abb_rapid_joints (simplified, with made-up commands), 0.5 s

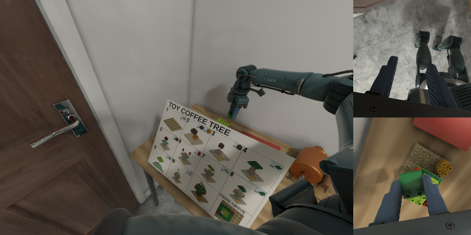R joints 93 64 -105 71 -85 78 -62, 497 -491 127, 0 -1 -100, -93 38 -1, 31. L joints 159 57 -110 107 -42 115 51, 285 269 500, 0 -1 -100, -7 -100 1, 42. Torso joints 377. Base. Camera 108 -31 554, 71 -28 -65, -37 -93 0
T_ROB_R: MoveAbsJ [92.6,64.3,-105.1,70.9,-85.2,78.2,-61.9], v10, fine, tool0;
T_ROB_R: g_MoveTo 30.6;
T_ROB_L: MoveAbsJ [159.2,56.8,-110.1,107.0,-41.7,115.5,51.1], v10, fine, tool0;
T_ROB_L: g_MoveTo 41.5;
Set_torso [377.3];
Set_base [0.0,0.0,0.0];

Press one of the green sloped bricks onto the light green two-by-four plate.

T_ROB_R: MoveAbsJ [93.4,65.2,-104.4,75.4,-86.1,79.1,-36.4], v40, fine, tool0;
T_ROB_R: g_MoveTo 0.1;
